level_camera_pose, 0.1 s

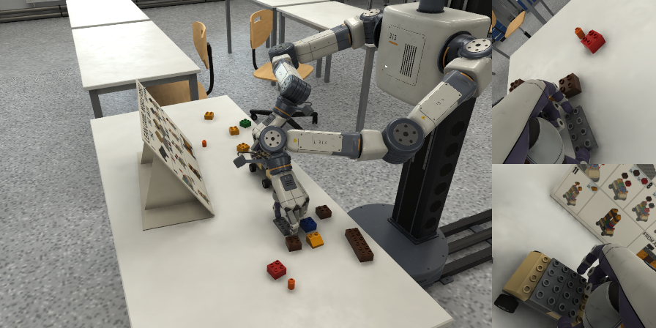R 53 638 1050, 4 100 -5, -92 2 -40, 42, tips 15 8 114, 15 85 114, 6 44 69, -10 41 61, -22 40 56. L 84 686 796, -1 100 1, -41 -1 91, 35, tips 15 -12 115, 15 -81 115, 6 -44 73, -10 -40 65, -21 -39 59. Base. Camera 1455, -1 53 85, 100 2 0
R513660512504600495408502460042t500500500i500500500m500500500r500500500l500500500 L521671449499600501459499591035t500500500i500500500m500500500r500500500l500500500 B500500500

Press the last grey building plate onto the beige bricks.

R513656513504600495408501460049t501495511i501503511m500500504r500499503l500499502 L521672449499600501459499591020t500495496i500506496m500500498r500499498l500500498
